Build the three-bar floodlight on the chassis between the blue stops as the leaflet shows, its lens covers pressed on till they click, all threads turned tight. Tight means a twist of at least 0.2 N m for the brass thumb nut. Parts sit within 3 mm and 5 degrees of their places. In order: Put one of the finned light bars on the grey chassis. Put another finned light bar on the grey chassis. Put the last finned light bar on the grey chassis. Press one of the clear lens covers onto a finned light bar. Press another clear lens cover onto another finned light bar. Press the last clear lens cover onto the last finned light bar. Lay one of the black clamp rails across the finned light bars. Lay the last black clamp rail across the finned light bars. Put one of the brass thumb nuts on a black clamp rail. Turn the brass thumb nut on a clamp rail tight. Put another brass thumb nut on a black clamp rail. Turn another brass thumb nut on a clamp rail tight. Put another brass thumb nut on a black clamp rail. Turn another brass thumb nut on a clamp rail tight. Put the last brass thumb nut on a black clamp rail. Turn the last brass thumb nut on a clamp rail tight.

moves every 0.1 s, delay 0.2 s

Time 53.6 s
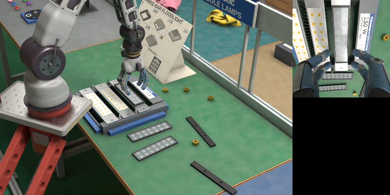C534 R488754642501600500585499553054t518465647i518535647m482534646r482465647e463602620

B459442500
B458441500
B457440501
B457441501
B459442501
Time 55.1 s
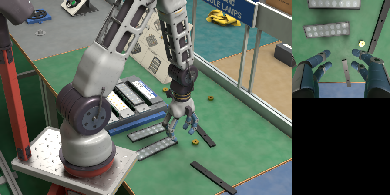C534 R529753572501600500585499553054t518465647i518535647m482534646r482465647e503602553

hold
hold
R493500503500502500500t500497500i500503500m500503500r500497500
R486501506500507500500t500496500m500504500r500496500
R479501510500519500500i500503500
R478502511500531500500
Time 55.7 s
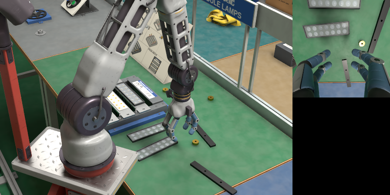C534 R527754573501600500586499552056t518464647i518536647m482536646r482464647e502602554

R477501510500538500500
R479502509500539500500
R481504509500540500500
R483507508500540501500
R485510506501540501500
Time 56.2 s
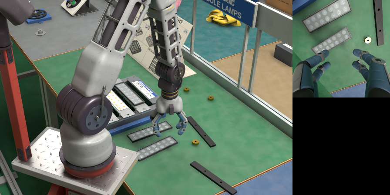C534 R517754577501600500600499499060t518462647i518538647m482538646r482462647e497602559

R486514506501540500500
R489519505500540500500
R491522504500538500500
R494524502500529500500
R495525502500519500500
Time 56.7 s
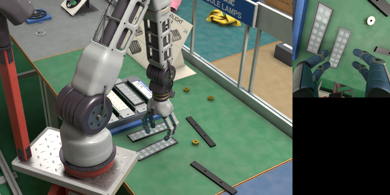C534 R510761581500600500576500435060t518461647i518538647m482538646r482462647e498607568

R498521501500509500500
R499514500
R500506500
hold
hold
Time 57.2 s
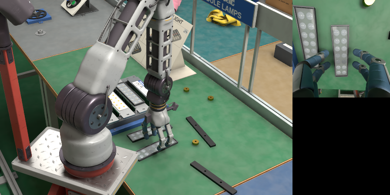C534 R508771581500600500558500419060t518461647i518538647m482538646r482462647e503615574

hold
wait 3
R497505498
R495510497
R496514498
R498514499
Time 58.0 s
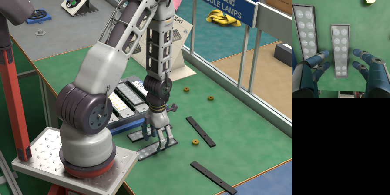C534 R507773581500600500559500419060t518461647i518538647m482538646r482462647e504617576

R499512500
R500509500
hold
Rt500502500i500498500m500498500r500502500
Rt500505500i500495500m500495500r500506500
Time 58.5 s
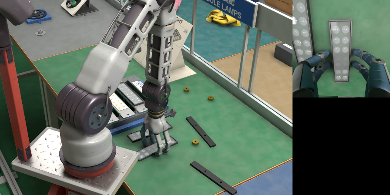C534 R507778580500600500559500419060t518462647i518538646m482538646r482461646e506621579

Rt500509500i500492500m500491500r500509500
Rt500505500i500494500m500495500r500510500
R500503500t500505500m500495500r500505500
Rt501500500i500496501m500500501r500505501
hold
Ri500496500r500504500
